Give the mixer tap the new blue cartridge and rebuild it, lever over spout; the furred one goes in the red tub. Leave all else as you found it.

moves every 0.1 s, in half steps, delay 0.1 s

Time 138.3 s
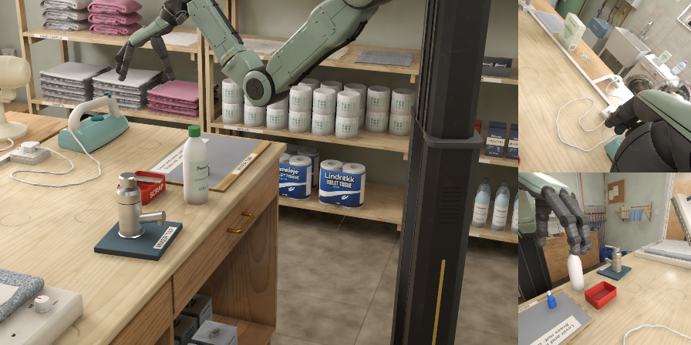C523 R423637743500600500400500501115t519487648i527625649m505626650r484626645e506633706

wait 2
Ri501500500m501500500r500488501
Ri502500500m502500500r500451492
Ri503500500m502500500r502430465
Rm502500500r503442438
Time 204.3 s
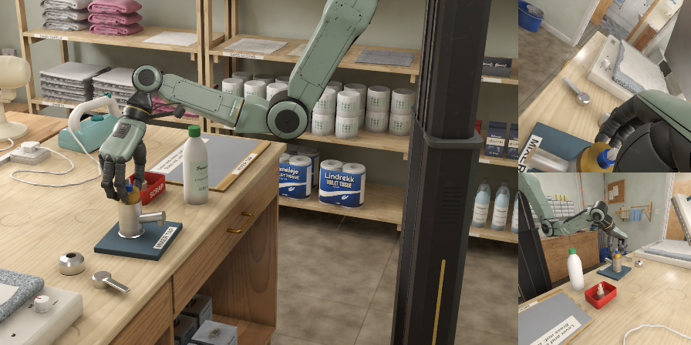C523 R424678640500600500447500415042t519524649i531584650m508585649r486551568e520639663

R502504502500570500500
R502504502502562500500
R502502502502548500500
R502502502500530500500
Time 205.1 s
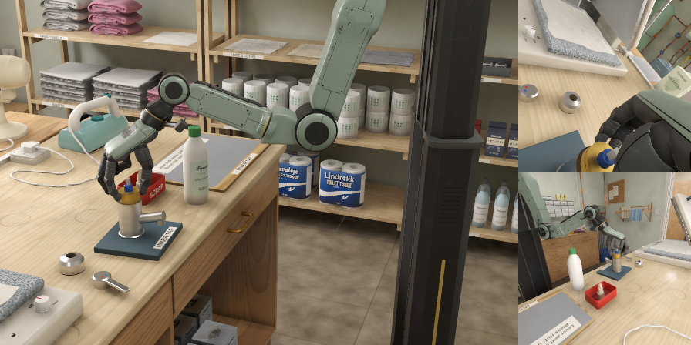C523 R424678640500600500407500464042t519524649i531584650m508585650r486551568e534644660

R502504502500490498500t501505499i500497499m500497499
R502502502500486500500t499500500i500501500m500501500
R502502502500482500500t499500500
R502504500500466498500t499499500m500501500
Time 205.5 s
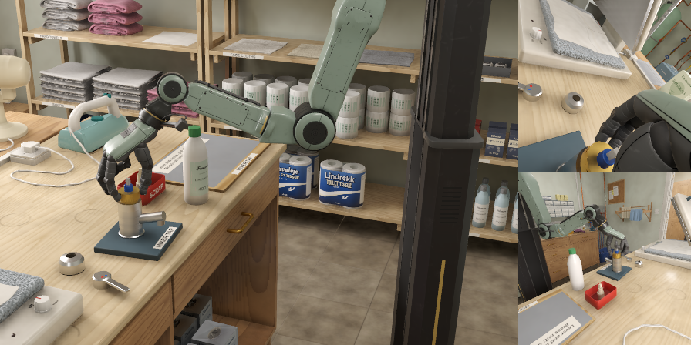C523 R424678640500600500409500459044t520523649i531586650m508586650r486551568e533644660

R500502500500450498500i500500499
R500500500500438500500t500497500i500502500m500503500
R500498500500428500500t500494500i500508500m500507500r500499504
R500498502498422498500t500494500i499509500m500509500r500499506
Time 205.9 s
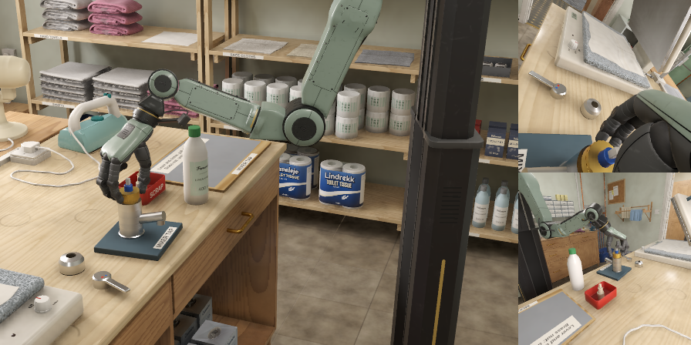C523 R425678640500600501429500429048t519522649i531588650m508588650r486551568e526642662

R498498502498420498500i500506500m500505500r500499506
R498498500500418500500t500499500r500499506
R498498500500414500500r500499505
R500498500500418498500i500499500r500499504
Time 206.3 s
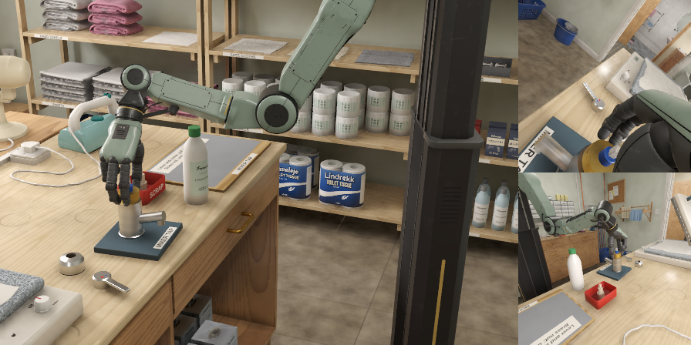C523 R425678640500600501483500401061t519516649i531596650m508596650r486550575e510634665

R500498498500434498500
R500498498500454498500
R500498500500476498500r500500501
hold
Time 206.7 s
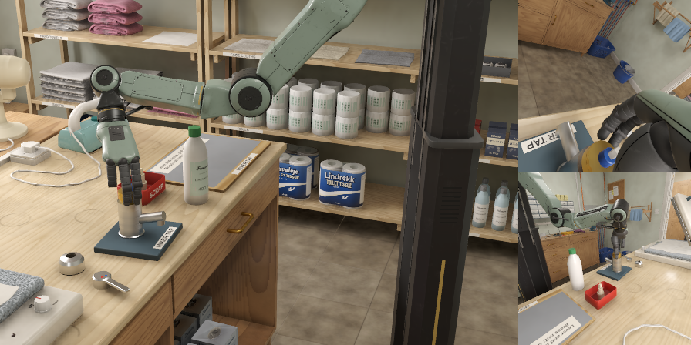C523 R425678640500600500533500406061t519516649i531596650m508596650r486549579e495624664

hold
hold
R509500493
R518500484500500502500
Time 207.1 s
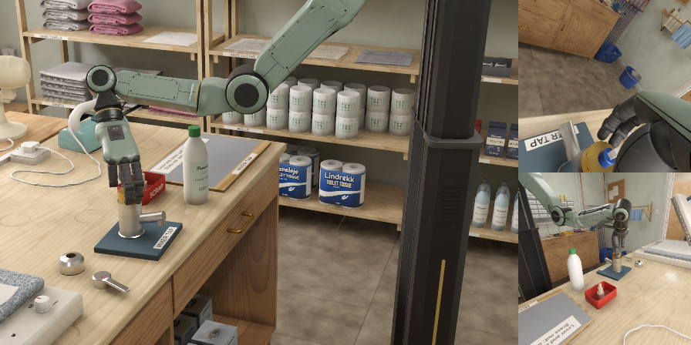C523 R425678640501600500536500407061t519516649i531596650m508596650r486549580e494623664

R524500485
R528500490
R528500486t501504500
R527502482t501507500
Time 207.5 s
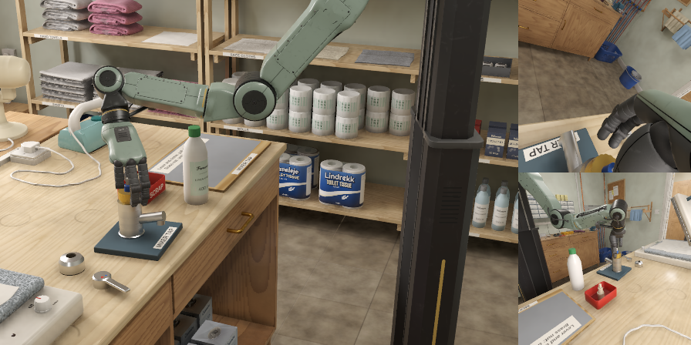C523 R429678638499600500536501407065t519511649i531596650m508596650r486549580e499627662

R524500475
R518500470t499510500
R511500467t497510499
R501500466t495509499
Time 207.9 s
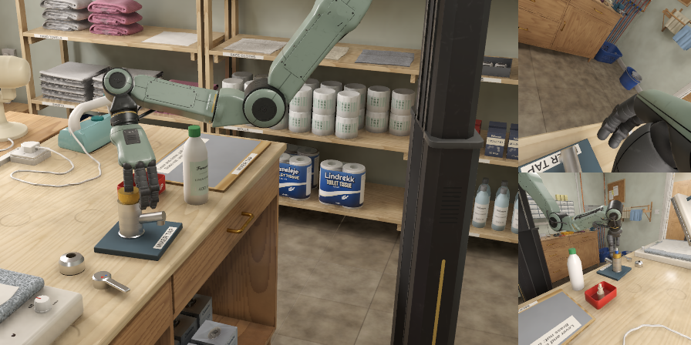C523 R435678634500600500536501407064t523513649i531596650m508596650r486549580e504631661

R492500469
R484500469t493503500
R477500475t493500500
R472500482t494497500
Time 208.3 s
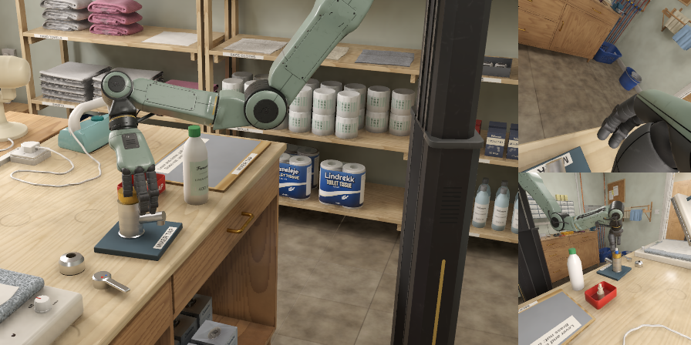C523 R434678627500600500536500407054t522523648i531596650m508596650r486549580e503630658

R467502489t495495500
R464502497t496493500
R467500507t497491500
R469500516t498490500
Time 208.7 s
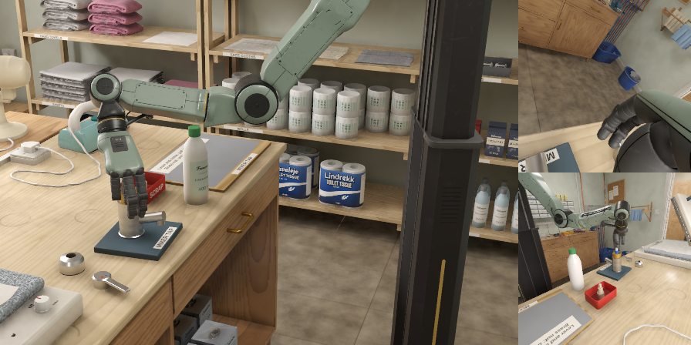C523 R428678623500600500537500407053t517524648i531596650m508596650r486549580e498626656

R472500524t500489500
R479500531t502489501
R489502535t504491501
R495502534t506493501
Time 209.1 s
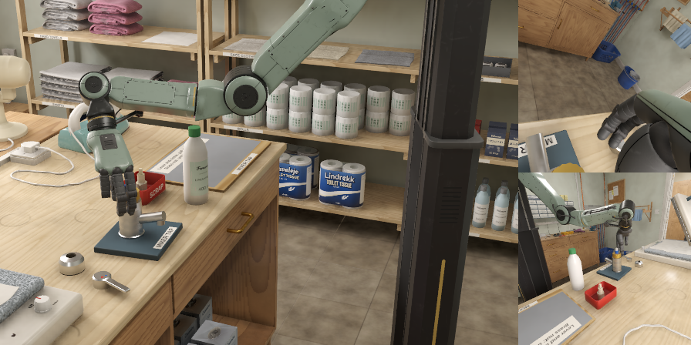C523 R422678627500600500537500407060t514517648i531596650m508596650r486549580e492621658

R505500533500502500500t508496500
R514500532t508499500
R520500527t507502500
R523500520t507505501
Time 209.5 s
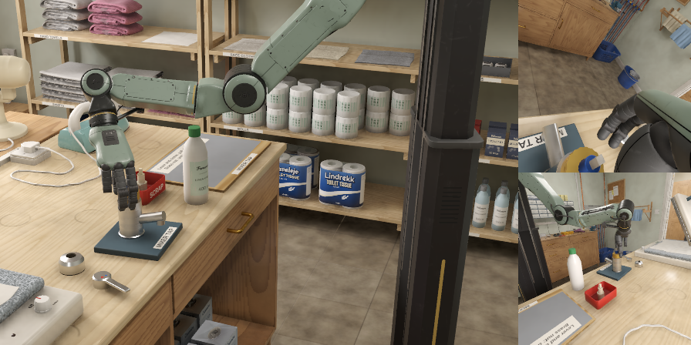C523 R423678634500600500537500407068t517509648i531596650m508596650r486549580e493622661

R517500510t505507501
R506500503t503508500
Rt501508500
Rt501509500
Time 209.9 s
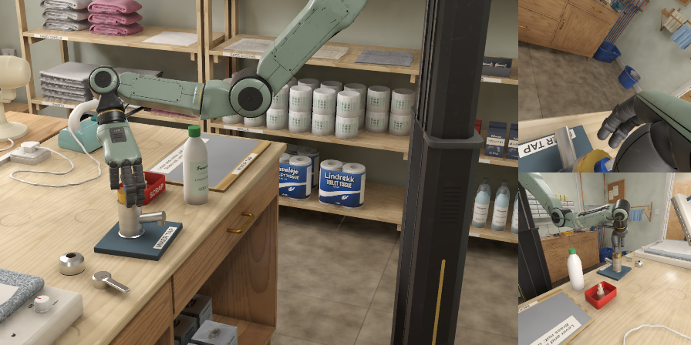C523 R426678637499600500536500407066t522511649i531596650m508596650r486549580e496624662

R504500499t500510500
R514500500t500510499
R524500499t500511499
R529500494t500512499
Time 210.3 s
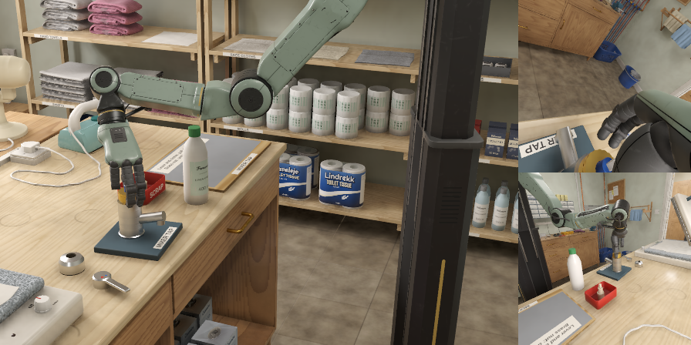C523 R427678638500600500536500407065t521512649i531596650m508596650r486549580e497625662

R530500486t499512499
R527500478t498512499
R520500473t497512499
R511500467t496509499
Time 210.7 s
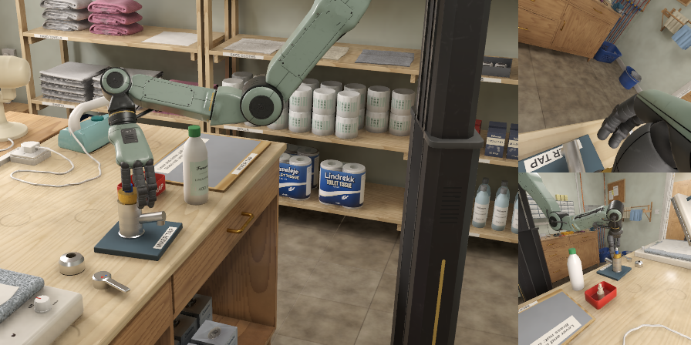C523 R433678636500600500536500407060t523517649i531596650m508596650r486549580e503630661

R505500466t495504500
R497500467t495502500
R488500468t494499500
R480500473t495496500
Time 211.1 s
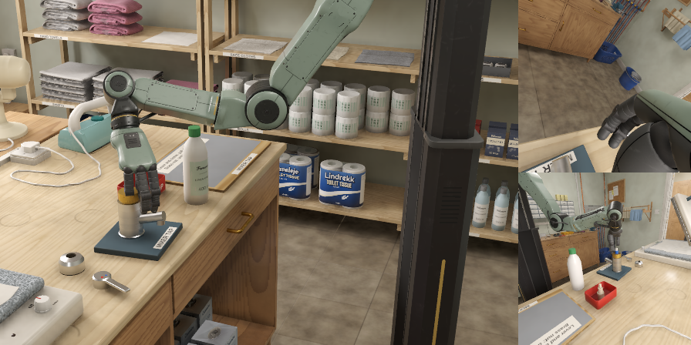C523 R435678629500600500536500407052t521525648i531596650m508596650r486549580e504631659

R473500480t495495500
R468502487t495493500
R466502495t496491500
R467502505t497490501
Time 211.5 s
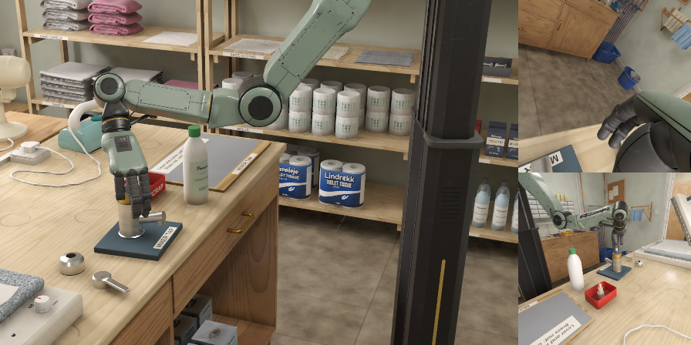C523 R430678624500600500536500407052t519525648i531596650m508596650r486549580e500627657

R467500515t499489501
R470500524t500488501
R477502531t503488500
R487502534t505490500
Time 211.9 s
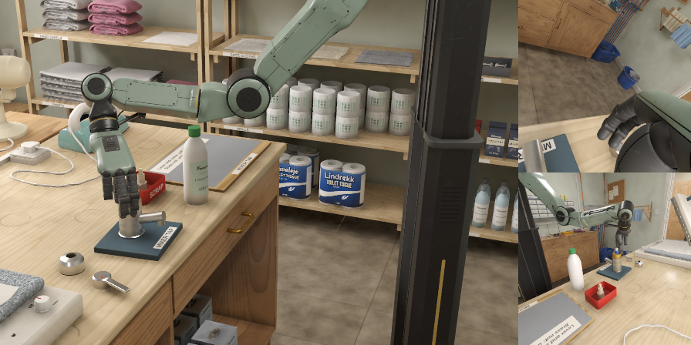C523 R424678625500600500537500407057t514520649i531596650m508596650r486549580e493622657

R495500536t506493500
R505500535t507496500
R514500532t507499501
R520500527t507503501
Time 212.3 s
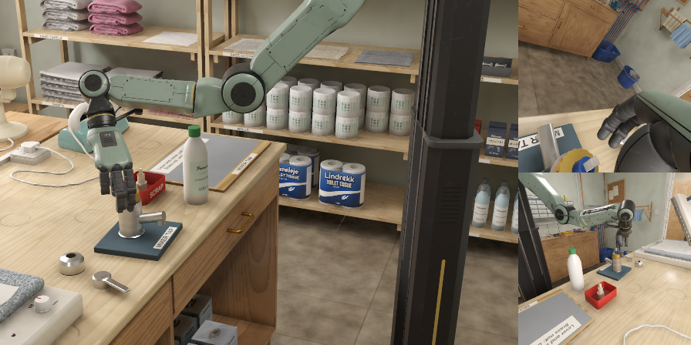C523 R422679632500600500536500407068t516509648i531596650m508596650r486549580e492621660

R523500522t507505501
R516500512t504507500
R506500503t502508500
Rt501508500
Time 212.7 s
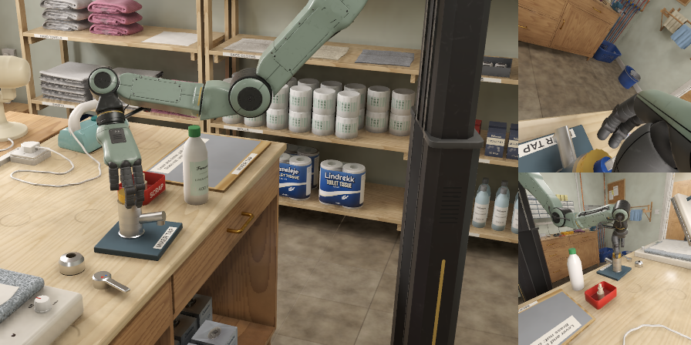C523 R426678637499600500536500407067t522510649i531596650m508596650r486549580e496624662

Rt501509500
R504500499t500510499
R514500498t500510499
R527500498t500511499
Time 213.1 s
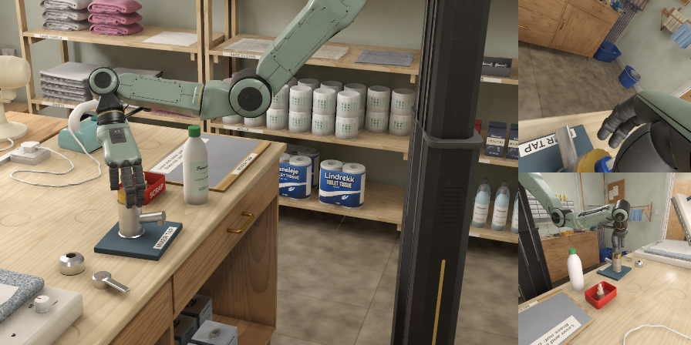C523 R426679637500600500536500407065t521512649i531596650m508596650r486549580e496625662

R534500491t500512499
R535500483t499512499
R526500473t498512499
R519500466t497511499
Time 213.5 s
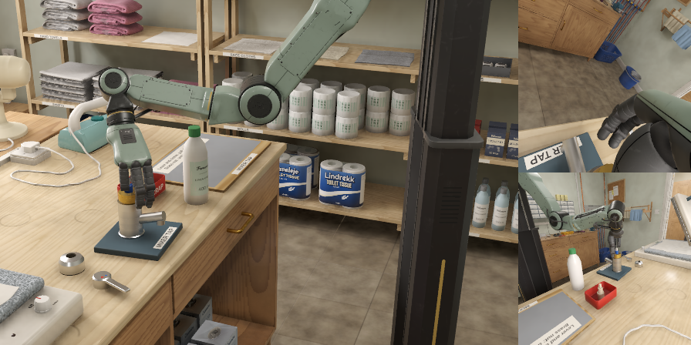C523 R432679636500600500536500407062t523515648i531596650m508596650r486549580e502629662

R508500461t495508500
R498500461t496502500
R485500465t495499500
R476500472t495496500
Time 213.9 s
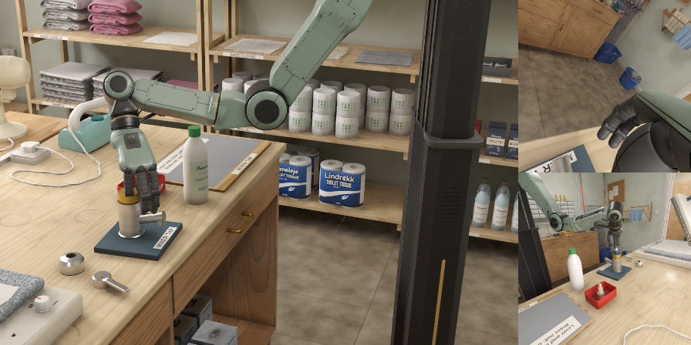C523 R435679629500600500536500407052t522525648i531596650m508596650r486549580e505631659

R469500479t494494500
R463500489t495492501
R461500502t495491501
R462502515t497489501
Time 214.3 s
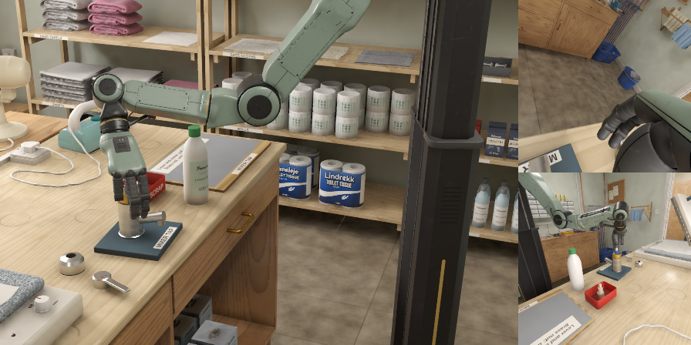C523 R430679623500600500536500407052t519525648i531596650m508596650r486549580e499627656

R466502525t499488500
R475502535t501488500
R486502538t504489500
R498500540t506492500
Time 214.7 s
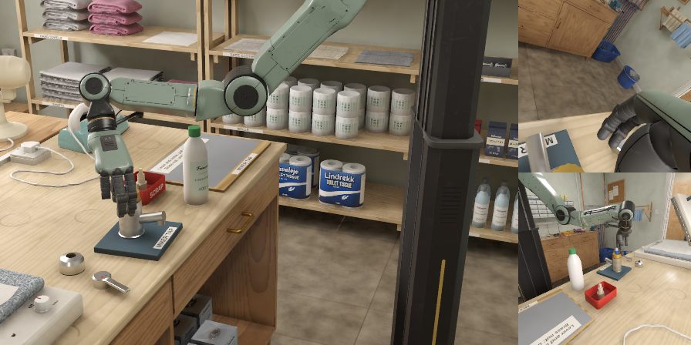C523 R422679627500600500536500407059t513518648i531596650m508596650r486549580e492621658

R511498538t507495501
R519500535t507498501
R515500537t507502501
R507500537t505505500
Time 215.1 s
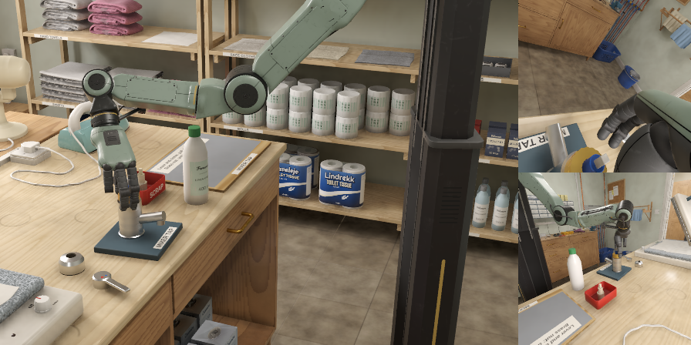C523 R424679635500600500536500407069t518508649i531596650m508596650r486549580e494623661

R503500525t500506500
Rt498505500
hold
hold
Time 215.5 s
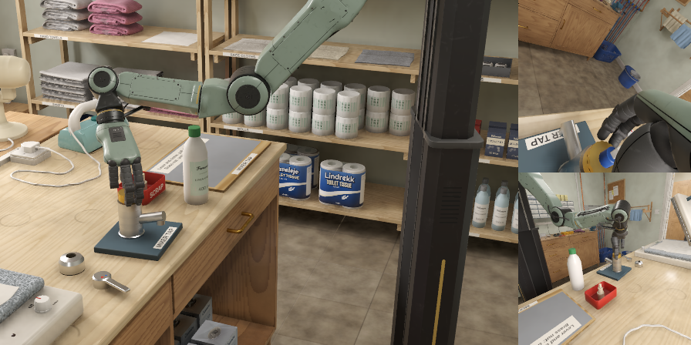C523 R425679641500600500536500407062t521514649i531596650m508596650r486549580e495624664

Rt499501500
hold
Rt499503500i500496500m500496500
R498500500500502500500t500505500i500495500m500495500
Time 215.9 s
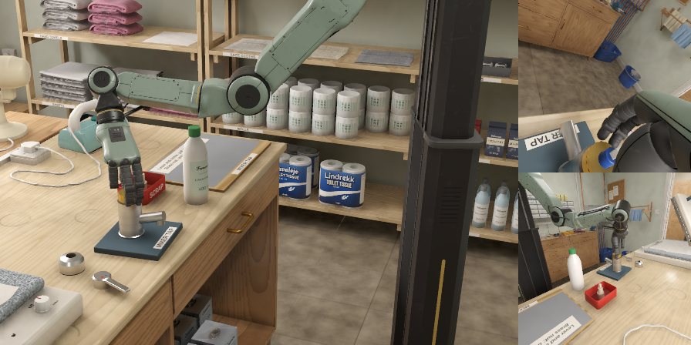C523 R425679640500600500536500407061t520516649i531595650m508596650r486549580e495623664

R500500500500504500500i500495500m500495500
R500500500500506500500t500504500i500494500m500495500
R500500500500506500500t500504500i500494500m500495500
R500500500500508500500t500504500i500494500m500495500
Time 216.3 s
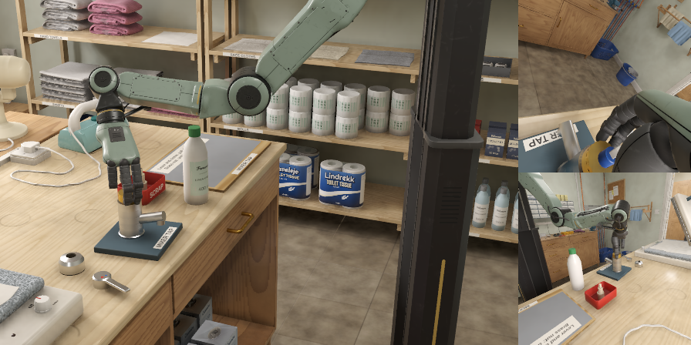C523 R425679640500600500533500406048t520521649i531588650m508589650r486549580e495624664

R500500500500526500500t500505500i500499500m500495500
R500500502500556500500t500505499i499496499m500498499
R502500502500578500500t502516497i498491498m500494498r500500497
R502500500500584500500t503525494i498485497m500488496
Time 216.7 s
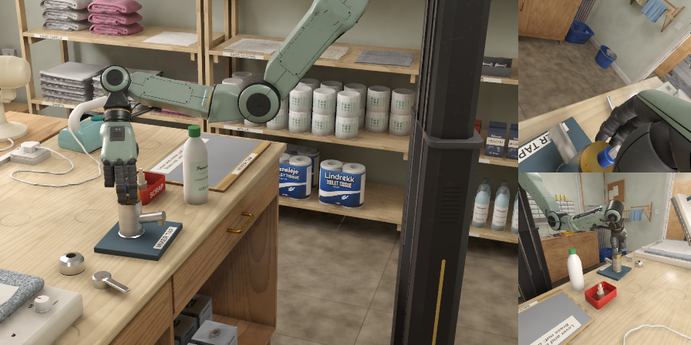C523 R424679640500600500503500400044t519524649i531587650m508587650r486549580e501629665

R502500500500586502500t503527493i498484496m500486495r500500496
R502500500500584502500t504528493i498483496m499485495r500500497
R502500500500580502500r500500497
R500500500500574502500r500500497
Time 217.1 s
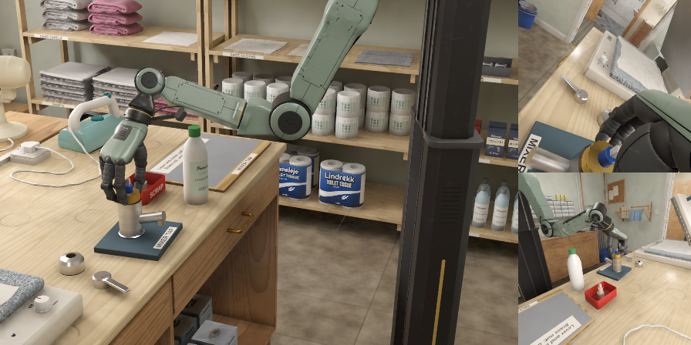C523 R425679640500600500442500418041t518525649i531586650m508586650r486549575e520639664

R500500500500570500500r500501497
R500500500500568500500r500501497
R502500500502566500500
R502500500502564500500r500501497
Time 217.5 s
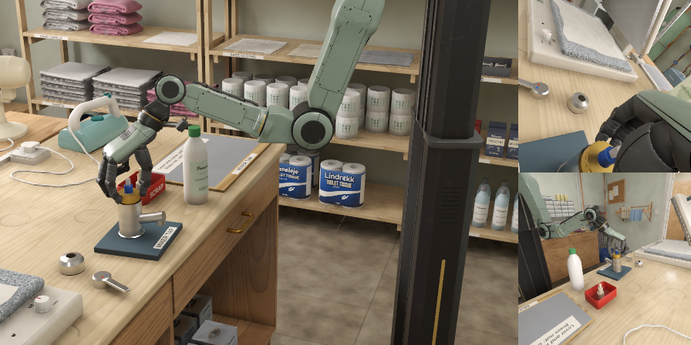C523 R425679640501600499408500460041t519525649i531586650m507585650r486550571e532644660

R502500500502564502500
R502500500502562502500
R500500500502562500500r500501498
R500500500500564498500
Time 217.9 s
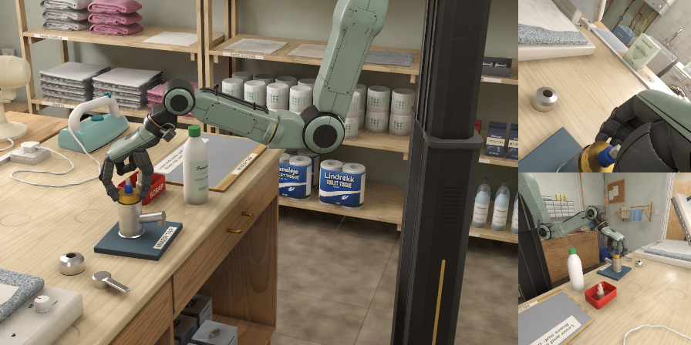C523 R425679640500600499400500507041t519525649i531586650m507585650r486551568e537645657

R500500500500566500500
R502500500502568500500
R500500500502570498500
R500500500502564498500t503526493i498485496m500488496
